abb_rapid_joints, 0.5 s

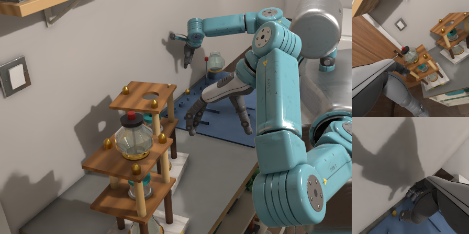R joints 122 67 -120 72 61 -76 106, 555 -635 170, 24 -2 -97, -3 -100 1, 37, tips 15 20 124, 24 72 126, 7 73 125. L joints 124 64 -50 130 105 -115 67, 341 269 401, 0 0 -100, -100 0 0, 96, tips 15 12 123, 21 -106 124, 4 -106 125. Torso joints 248. Base. Camera 280 1045 878, 17 -85 -50, -98 -17 -6
T_ROB_R: MoveAbsJ [122.0,67.4,-120.4,72.4,61.1,-75.8,106.0], vmax, fine, tool0;
T_ROB_R: g_MoveTo 37.3;
T_ROB_R: Set_thumb [15.2,20.4,124.0];
T_ROB_R: Set_index [24.3,72.4,125.7];
T_ROB_R: Set_middle [6.5,72.9,125.0];
T_ROB_L: MoveAbsJ [124.0,64.3,-49.7,130.2,104.7,-115.1,67.4], vmax, fine, tool0;
T_ROB_L: g_MoveTo 96.0;
T_ROB_L: Set_thumb [15.2,12.0,123.1];
T_ROB_L: Set_index [21.2,-105.7,124.2];
T_ROB_L: Set_middle [4.1,-106.2,125.3];
Set_torso [247.9];
Set_base [0.0,0.0,0.0];

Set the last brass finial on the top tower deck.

T_ROB_R: MoveAbsJ [106.6,63.4,-121.5,61.7,62.0,-60.9,112.5], vmax, fine, tool0;
T_ROB_R: Set_thumb [15.1,20.3,124.0];
T_ROB_R: Set_index [24.2,72.5,125.6];
T_ROB_R: Set_middle [6.5,73.0,124.9];
T_ROB_L: MoveAbsJ [123.9,64.4,-49.7,130.3,104.8,-115.1,67.3], vmax, fine, tool0;
